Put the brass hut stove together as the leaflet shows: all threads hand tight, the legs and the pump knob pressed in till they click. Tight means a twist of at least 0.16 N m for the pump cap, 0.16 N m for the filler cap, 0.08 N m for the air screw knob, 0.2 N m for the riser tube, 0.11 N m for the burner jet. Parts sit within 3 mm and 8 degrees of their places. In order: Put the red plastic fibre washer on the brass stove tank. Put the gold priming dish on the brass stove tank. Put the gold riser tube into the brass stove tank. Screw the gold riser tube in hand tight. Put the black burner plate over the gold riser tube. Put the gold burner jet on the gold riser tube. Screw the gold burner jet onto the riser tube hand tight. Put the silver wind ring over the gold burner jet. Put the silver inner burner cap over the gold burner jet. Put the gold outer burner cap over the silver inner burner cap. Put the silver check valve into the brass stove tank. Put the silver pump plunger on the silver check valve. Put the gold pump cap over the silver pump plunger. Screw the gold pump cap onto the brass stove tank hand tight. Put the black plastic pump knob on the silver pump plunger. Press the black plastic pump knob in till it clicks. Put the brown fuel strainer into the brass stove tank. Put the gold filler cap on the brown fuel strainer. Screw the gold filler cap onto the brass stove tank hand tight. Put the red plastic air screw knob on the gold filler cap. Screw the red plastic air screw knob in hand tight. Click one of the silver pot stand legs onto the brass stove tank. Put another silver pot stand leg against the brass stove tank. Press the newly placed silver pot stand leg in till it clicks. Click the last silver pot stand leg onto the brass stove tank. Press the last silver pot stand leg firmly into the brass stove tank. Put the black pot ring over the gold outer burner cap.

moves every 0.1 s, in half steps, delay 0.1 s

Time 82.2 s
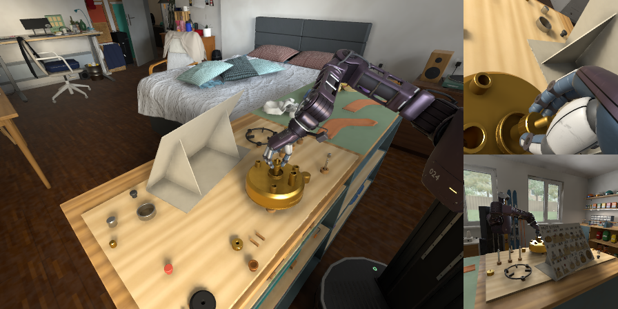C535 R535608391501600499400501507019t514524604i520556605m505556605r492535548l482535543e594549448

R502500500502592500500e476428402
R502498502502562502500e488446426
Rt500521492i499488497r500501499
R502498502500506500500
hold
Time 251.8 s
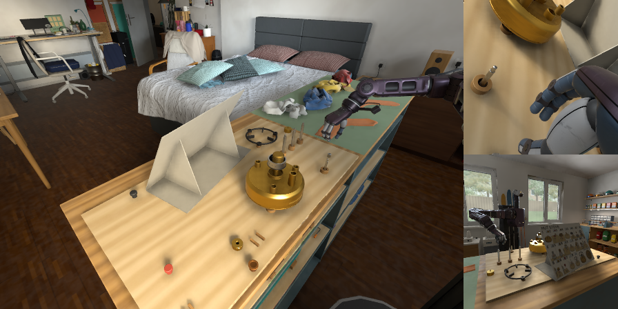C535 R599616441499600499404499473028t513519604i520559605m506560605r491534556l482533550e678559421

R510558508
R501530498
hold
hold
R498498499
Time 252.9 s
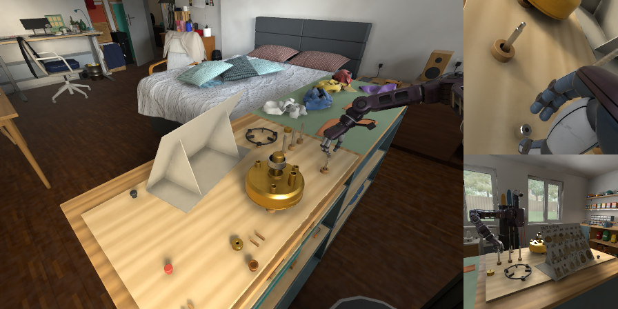C535 R601632443500600500404500472028t513519604i520559605m506559605r491534556l482533550e675561422

R499508498
hold
hold
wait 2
R497498497
R495498497
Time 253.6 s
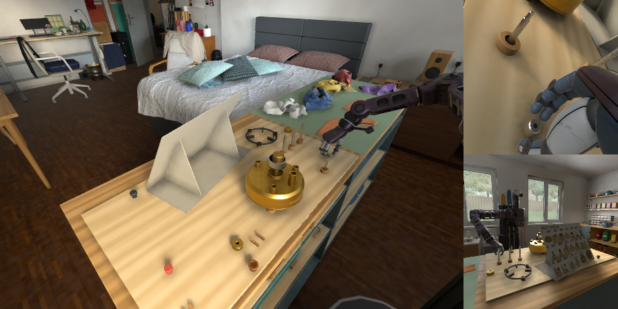C535 R601635443500600500404500472028t513519604i520559605m506559605r491534556l482533550e674562423

hold
hold
hold
Rt500504500i500495500m500496500
hold
Rt500504500i500495500m500496500
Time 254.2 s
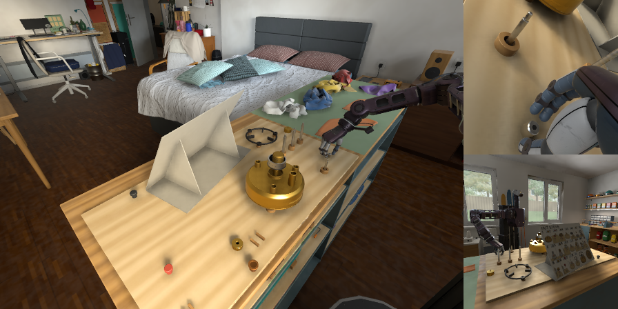C535 R601635443500600500404500472024t513521604i520557605m506558605r491534556l482533550e674562423

Rt500504500i500495500m500496500
Ri500495500m500496500
Rt500503500i500495500m500496500
Rt500503500i500494500m500496500
Rt500504500i500494500m500496500
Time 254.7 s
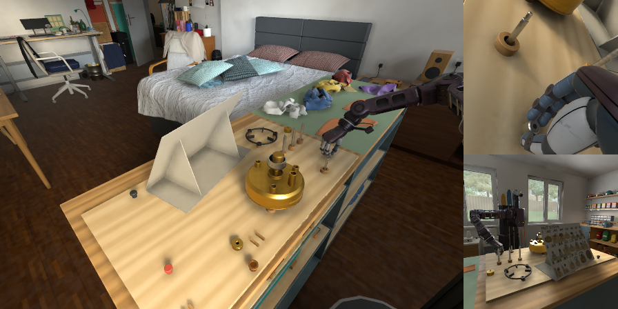C535 R601635443500600500404500472012t513525604i520549606m505551605r491534556l482533550e674562423

Rt500499500i500499499m500496500
Ri500500499m500495500
Rm500495500
Rm500495500
Rt500507498i499498499m500499499r500500499
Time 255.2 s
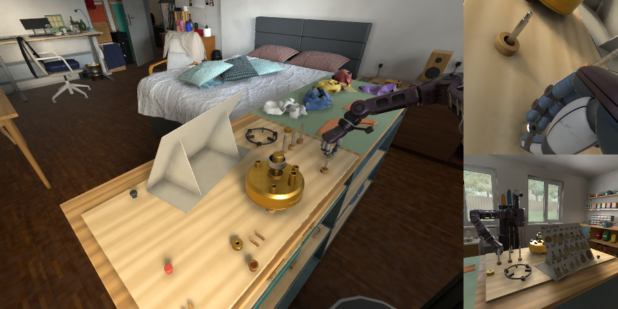C535 R601635443500600500404500472010t513524605i520548605m506545606r491534556l482533550e674562423

Rt500512497i499496499m499499498r500500497l501500498
R499486498t500509498i499497499e505506497
R499464498t501508498i499496499m499497498l501500498
R491438488500498500500t501508498i499494498m500496498r500500498l501500498
R478414473500492500500t501509498m500496498r500500498
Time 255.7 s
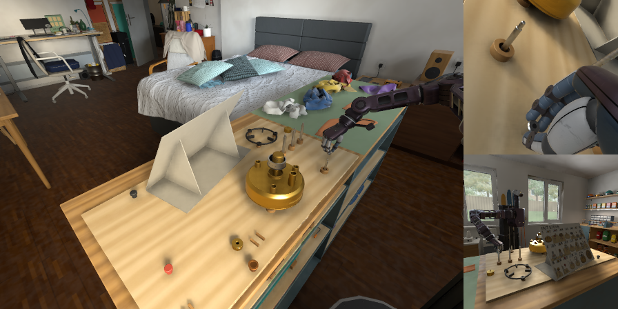C535 R601630443500600500404500472007t512527604i520548605m505546605r492534553l483533548e676562422

R460406453500484500500t501510497i499493497m500496498r500500498l500500498
R443416434499478498500t501511497m500496498r500500498l500500498
R429430422499472498500t501513496i498492497m500495498r500500498
R420440412500468500500t502513496r500500498l500500498
R419450408500468500500r500501498l500501498
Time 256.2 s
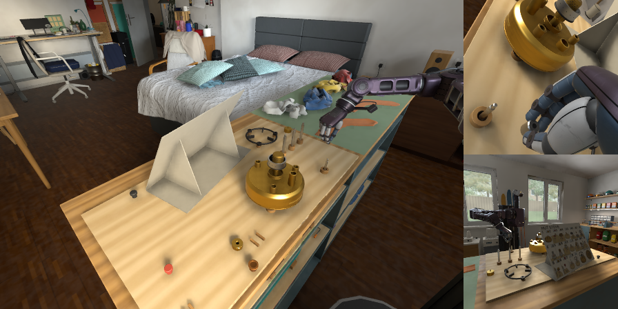C535 R587608427500600500411501455006t512527604i520548605m505545604r492534550l482533545e672559424

R419458406498468501500t501508498i499494498m500497499
R416462402498466501500r500501499
R416468402500466500500r500501499l500501499
R416476402500464500500
R413482399498464501500
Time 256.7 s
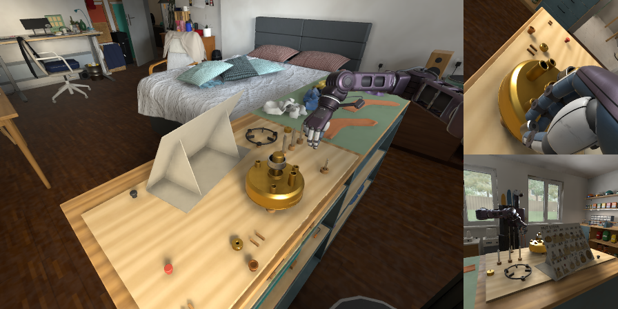C535 R565598402501600501429501430007t512527604i520547605m505545605r492535548l482534543e648560430

R416490402498466501500t501510497i498493497m500497498r500501499l500501500
R421500405501468502500t502511496
R442516429501476502500t502513496i498492497m499495498
R471532462501488502500e460494488
R492532486i498491497e489490497
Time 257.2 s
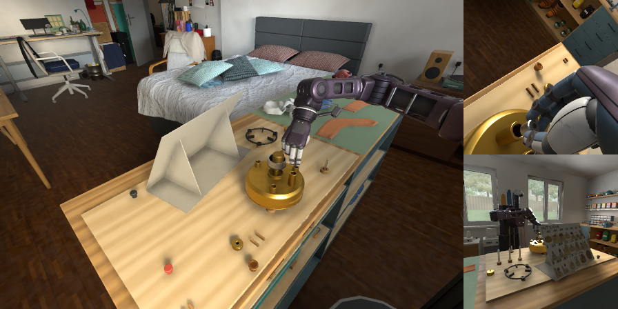C535 R545599380501600500451501413006t512527604i520548605m505545605r492536547l482535543e617562427

R501516498
Rt501510497i498492497m501497498
Rt501508498m501498499
R499500498500500500500
Ri499493498m500498499
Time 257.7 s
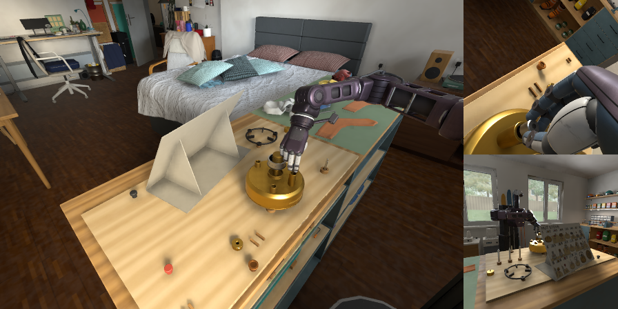C535 R545603380500600500451500413006t512527604i520547605m505545605r492536547l482535543e615561426

hold
hold
hold
R503498497
hold
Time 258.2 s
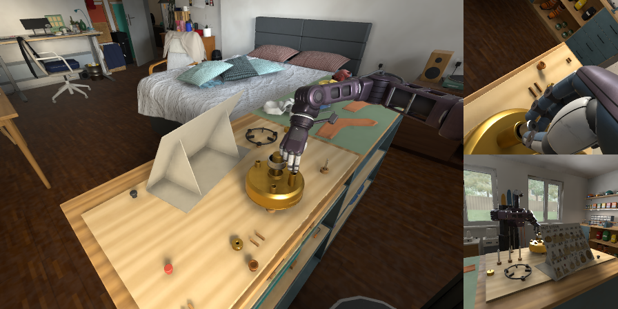C535 R545603380500600500451500413007t512527604i520547606m505545605r492536547l482535543e615561426

hold
hold
R501502498498500501500
R499504498
R499504496498500501500
R497504497498500501500
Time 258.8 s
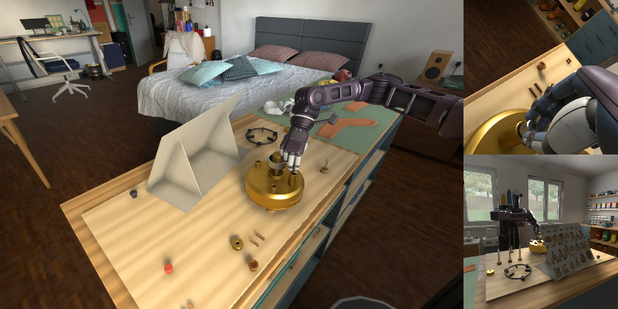C535 R545603380500600499451499413007t512527604i520547606m505545605r492536547l482535543e616561426

R499508496498500501500
R501512498
R501508498
hold
hold
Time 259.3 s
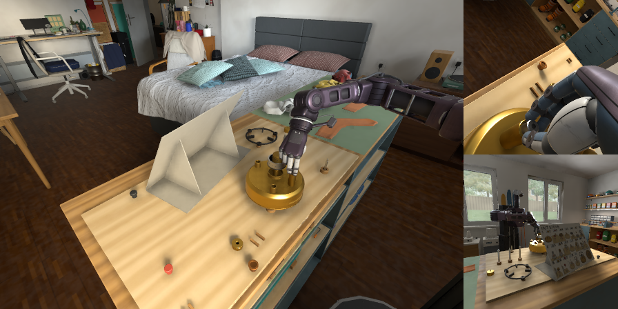C535 R545605380500600498451498413007t512527604i520547606m505545605r492536547l482535543e615562426

Ri498493497m500498499
Rt501507498i498494497m500499499
Rt500502500i500498500
Rt500499500i500501500m500501500
Rt500497500i500503500m500503500
Rt500495499i500505499m500505500
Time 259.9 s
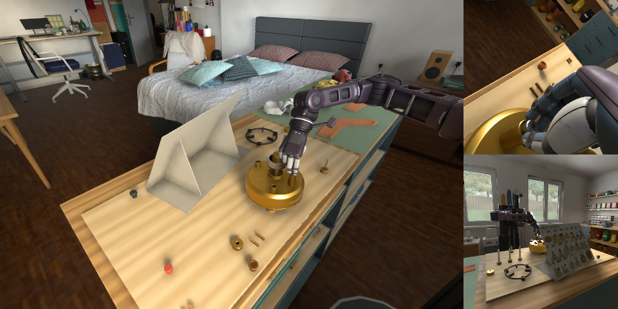C535 R545605380500600498451498413008t512526605i520548606m505545605r492536547l482535543e615562426

Rt500493499i500510499m500512500r500500503l500498502
Rt500497500i500507500m500509501r500499503l500499502
Rt500500501r500498506l500499504
R501496498r500499503l500499502
R501478498i500499500r500500503l501498503
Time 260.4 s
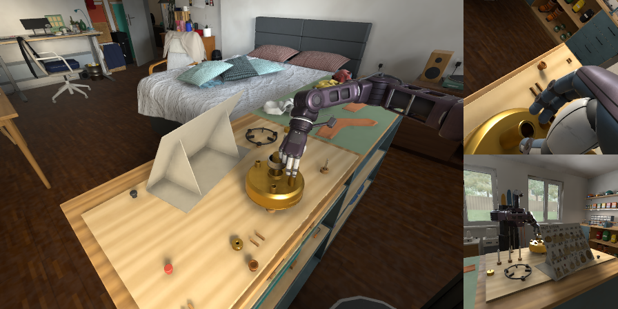C535 R545605380500600498451498413024t512520604i520557605m505556605r492535551l481534545e615562426

R507458502r500500502l501499503
R531454525500506500500l501500503
R559466550500512500500r500500502
R581484570502514499500r500500501
R591502579501514498500
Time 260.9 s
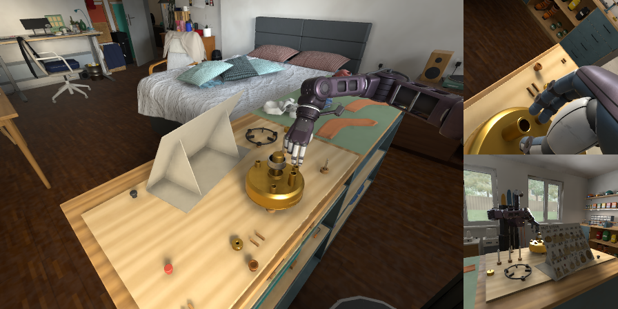C535 R551597385499600498447498415022t512521605i520556605m505557606r492534554l482533550e624560428

R594516580501516498500
R591526579502516499500
R590536580502514499500
R585544577501514498500
R573558565501512498500
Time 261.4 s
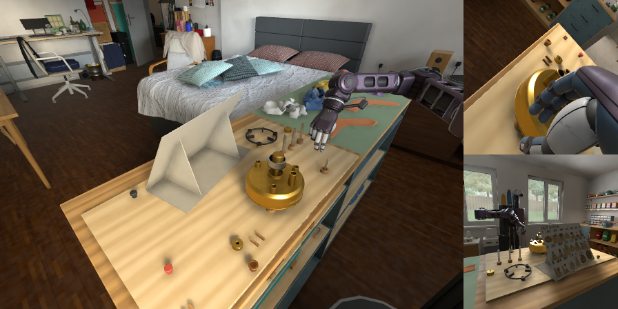C535 R575602407499600499436499423022t512521605i520556605m505557606r492534555l482533550e654560429

R557570551501510498500
R532566529502506499500
R513552511
R501528502e499510502
Re499510502
